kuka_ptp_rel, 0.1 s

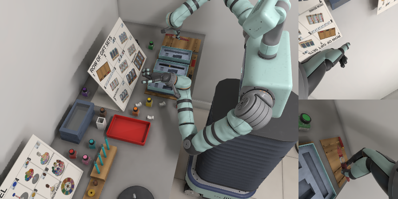R joints 92 76 -100 105 115 -115 156, 443 -390 108, -32 2 -95, 25 -96 -10, 2, tips 13 30 104, 14 52 105, 5 38 53. L joints 39 18 -51 109 -57 -93 -53, 484 96 308, 25 33 91, -97 3 26, 0, tips 54 -80 67, 19 -51 77, 4 -52 82. Torso joints 238. Base. Camera 275 865 1142, 16 -59 -79, -96 -27 0

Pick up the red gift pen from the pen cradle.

R: PTP_REL {A1 -0.74, A2 0.29, A3 2.44, A4 1.54, A5 -4.97, A6 3.71, A7 -3.63}
R: GRIP(0.0)
L: PTP_REL {A1 0.55, A2 1.43, A3 -0.09, A4 1.13, A5 1.73, A6 1.88, A7 -1.49}
